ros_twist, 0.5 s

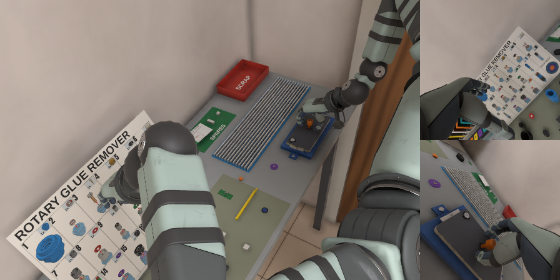R 371 -320 43, 9 -5 -99, 100 -1 9, 32, tips 13 17 104, 19 62 105, 5 62 105, -8 34 55. L 468 293 324, 0 0 -100, -100 0 0, 81, tips 13 10 103, 18 -89 104, 3 -89 105, -11 -90 102. Base. Camera 90 513 879, 45 -54 -71, -83 -54 -11

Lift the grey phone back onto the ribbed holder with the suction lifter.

right_twist: {linear: {x: 0.001, y: 0.002, z: 0.045}, angular: {x: 0.00, y: 0.00, z: 0.00}}
right_gripper: {position: 0.032}
right_thumb: {thumb_x: 0.000, thumb_y: 0.000, thumb_z: 0.000}
right_index: {index_x: 0.000, index_y: 0.000, index_z: 0.000}
right_middle: {middle_x: 0.000, middle_y: 0.000, middle_z: 0.000}
right_ring: {ring_x: 0.000, ring_y: 0.000, ring_z: 0.000}
left_twist: {linear: {x: 0.000, y: 0.001, z: 0.000}, angular: {x: 0.00, y: 0.00, z: 0.00}}
left_gripper: {position: 0.081}
left_thumb: {thumb_x: 0.000, thumb_y: 0.000, thumb_z: 0.000}
left_index: {index_x: 0.000, index_y: 0.000, index_z: 0.000}
left_middle: {middle_x: 0.000, middle_y: 0.000, middle_z: 0.000}
left_ring: {ring_x: 0.000, ring_y: 0.000, ring_z: 0.000}
cmd_vel: {linear: {x: 0.000, y: 0.000}, angular: {z: 0.000}}
